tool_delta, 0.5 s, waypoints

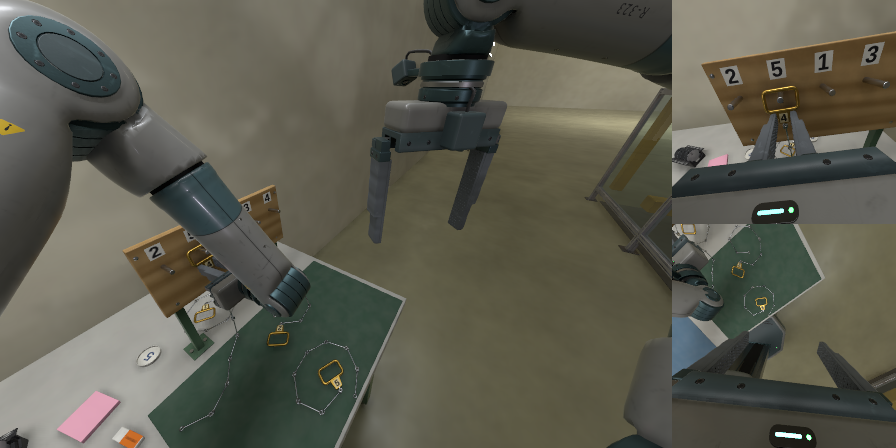R 124 183 286, 0 100 0, 97 0 26, 128. L -298 369 398, -81 27 52, 54 0 84, 24. Base. Camera 1449, 0 53 85, 100 0 0

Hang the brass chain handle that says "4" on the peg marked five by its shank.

R500500500500500500500 L498500500500499500532 B500500500
